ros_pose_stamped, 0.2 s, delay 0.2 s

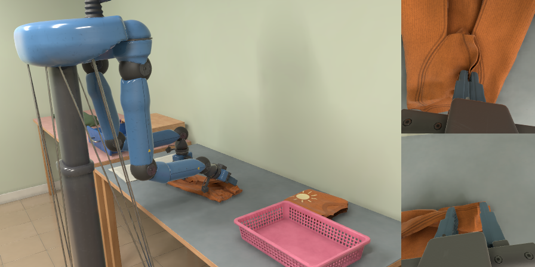R 548 -105 59, 79 17 -59, 21 -98 0, 37. L 440 145 37, 0 0 -100, -98 -21 0, 4. Base. Camera -482 -1525 759, 51 82 -25, 84 -54 -6
right_pose: {position: {x: 0.5479, y: -0.1051, z: 0.0590}, orientation: {x: -0.887, y: -0.095, z: -0.450, w: 0.048}}
right_gripper: {position: 0.0367}
left_pose: {position: {x: 0.4397, y: 0.1454, z: 0.0371}, orientation: {x: 0.778, y: -0.629, z: 0.000, w: 0.001}}
left_gripper: {position: 0.0038}
base: {forward: 0.0000, left: 0.0000, turn_left: 0.000}

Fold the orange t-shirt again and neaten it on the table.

right_pose: {position: {x: 0.5435, y: -0.1069, z: 0.0580}, orientation: {x: -0.887, y: -0.095, z: -0.450, w: 0.048}}
right_gripper: {position: 0.0437}
left_pose: {position: {x: 0.4397, y: 0.1454, z: 0.0348}, orientation: {x: 0.777, y: -0.629, z: 0.002, w: -0.001}}
left_gripper: {position: 0.0268}
base: {forward: 0.0000, left: 0.0002, turn_left: 0.000}
